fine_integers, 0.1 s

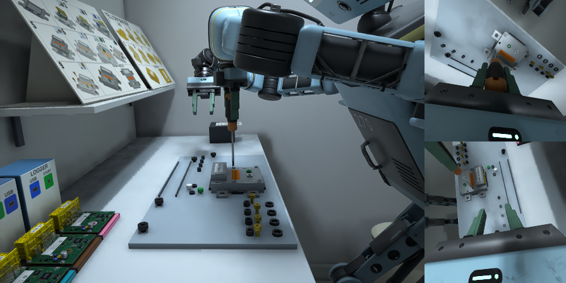R 555 -198 185, 0 66 -75, 100 1 1, 42. L 461 -44 193, 0 0 -100, -35 94 0, 33. Base. Camera 451 759 308, 8 -97 -23, -100 -7 -4
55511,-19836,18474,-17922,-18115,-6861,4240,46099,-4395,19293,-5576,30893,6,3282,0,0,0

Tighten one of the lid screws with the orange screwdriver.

55499,-19866,18449,-17924,-18112,-6856,4240,46006,-4356,19303,-12627,28745,19,31,-5,6,2
